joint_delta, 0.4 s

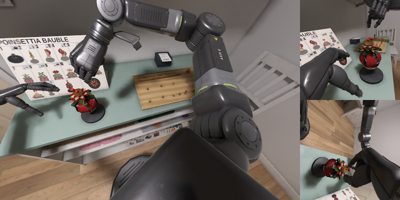R joints 115 50 -94 104 133 -63 -86, 453 -99 1042, 41 26 -87, -58 81 -3, 13, tips 15 27 125, 15 66 126, 6 43 74, -10 41 66, -21 39 60. L joints 68 21 -37 52 113 -88 -45, 561 82 930, -39 -54 -74, -32 84 -45, 96, tips 15 12 123, 21 -106 124, 4 -106 125, -13 -107 122, -28 -104 102. Torso joints 228. Base. Head -43 49. Camera 101 -53 1306, 40 -44 -80, -67 -74 7

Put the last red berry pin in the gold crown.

R506692490608489469491501t500500500i499500500m500500500r500500499l500500500 L502501500502500500503500 T498 B500500500
